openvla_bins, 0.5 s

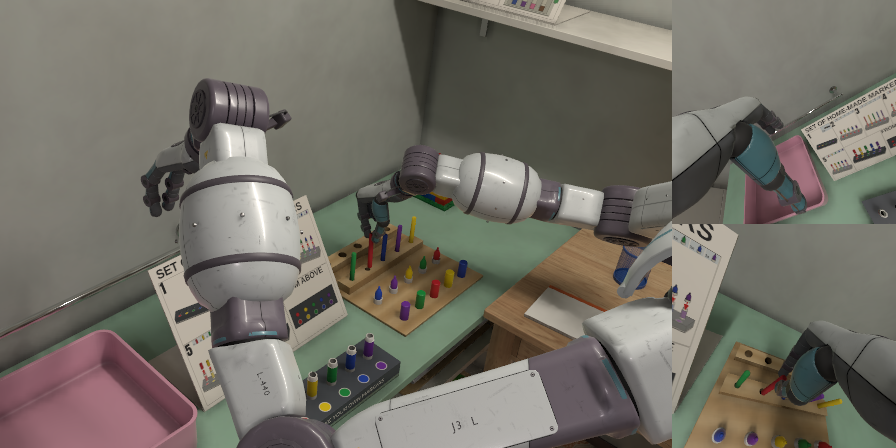R 87 22 1667, -4 84 54, -57 -46 68, 0, tips 21 42 153, 24 69 155, 9 54 81. L -224 -7 1074, -5 84 54, 77 38 -52, 119, tips 22 14 152, 30 -130 154, 6 -130 154. Base. Camera 1050, 6 -84 -54

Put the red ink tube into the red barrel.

123 102 88 128 127 128 1 128 128 128 128 128 128 128 129 127 128 128 128 128 128 128 255 128 128 128 128 128 128 128 128 128 128 128 128
